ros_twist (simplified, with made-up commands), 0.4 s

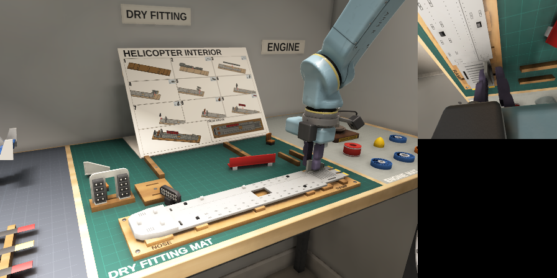R 417 -172 38, 0 0 -100, 100 2 0, 14. Camera 15 300 287, 84 -44 -32, -47 -88 1

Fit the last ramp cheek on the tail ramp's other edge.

twist: {linear: {x: -0.006, y: 0.000, z: 0.016}, angular: {x: 0.00, y: 0.00, z: -0.01}}
gripper: {position: 0.012}
